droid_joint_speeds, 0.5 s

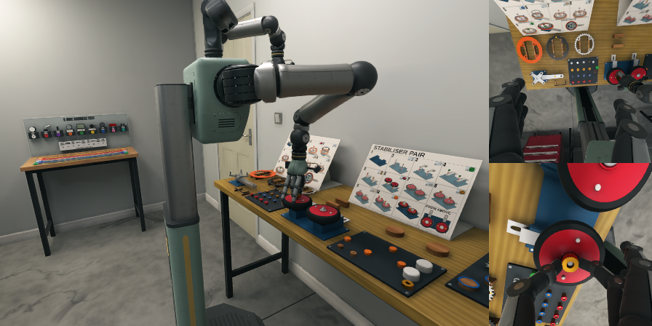R joints 94 21 -120 123 -65 -8 -24, 354 -93 100, -5 -3 -100, -84 -54 5, 20, tips 0 -20 144, 23 79 145, 0 18 146, -23 85 143. L joints -20 146 52 110 -82 53 -120, 431 226 528, 0 0 -100, 0 -100 0, 126, tips 0 76 145, 23 -74 147, 0 -74 147, -23 -74 147. Torso joints 871. Base. Camera -208 -980 495, 34 91 -24, 93 -36 -3

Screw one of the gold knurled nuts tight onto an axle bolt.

[-0.15, 0.18, 0.16, 0.04, -0.08, -0.09, 1.88, 0.96, 0.000, 0.000, 0.000, 0.000, 0.000, 0.000, 0.000, 0.000, 0.000, 0.000, 0.000, 0.000, 0.00, 0.00, 0.01, 0.00, -0.01, 0.00, -0.01, 0.00, 0.000, 0.000, 0.000, 0.000, 0.000, 0.000, 0.000, 0.000, 0.000, 0.000, 0.000, 0.000, -0.001, 0.000, 0.000, 0.000]
